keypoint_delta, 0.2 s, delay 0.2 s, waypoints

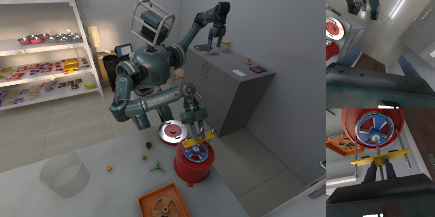R 167 526 413, 27 75 -61, 91 0 40, 25. L 325 335 972, 0 100 0, 70 0 72, 110. Base. Camera 775, 1 66 75, 100 -1 0

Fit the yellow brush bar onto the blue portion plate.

R499561499523501510478501490 L500499499 B500500500
